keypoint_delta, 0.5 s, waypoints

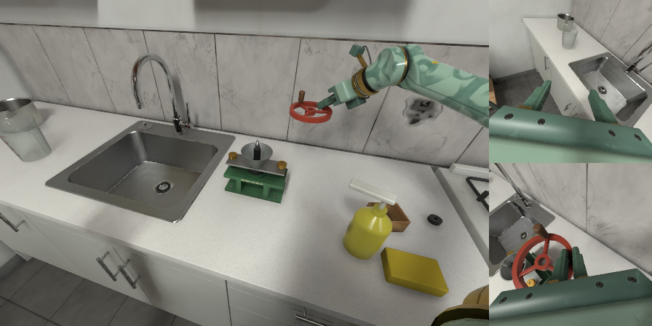R 236 258 614, -42 66 62, 83 0 56, 10. L -478 230 209, -47 50 73, 84 -1 54, 72. Base. Head -28 38. Camera 1400, 0 62 79, 100 0 0

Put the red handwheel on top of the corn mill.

R352533452493500490474500483 L500500500 B500500500
